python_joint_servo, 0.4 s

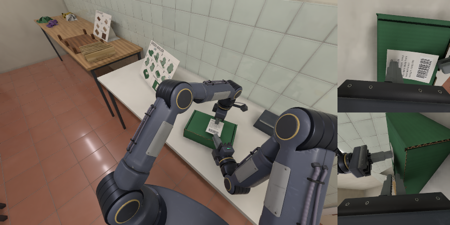R joints -22 55 -15 137 -15 -85 87, 468 -30 97, 86 49 -16, -18 1 -98, 8. L joints -23 62 4 57 -23 72 -59, 581 -17 90, 0 0 -100, -100 5 0, 0. Torso joints 452. Base. Camera 44 33 684, 61 28 -74, 42 -91 0
right.servo_j([-0.386, 0.961, -0.257, 2.385, -0.257, -1.482, 1.511])
right.gripper.move(0.008)
left.servo_j([-0.393, 1.078, 0.072, 0.992, -0.400, 1.254, -1.026])
left.gripper.move(0.000)
torso.move(0.452)
base.move(0.000, 0.000, 0.000)

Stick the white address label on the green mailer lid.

right.servo_j([-0.358, 0.829, -0.336, 2.560, -0.368, -1.541, 1.506])
right.gripper.move(0.009)
left.servo_j([-0.412, 0.993, 0.071, 1.132, -0.401, 1.210, -0.984])
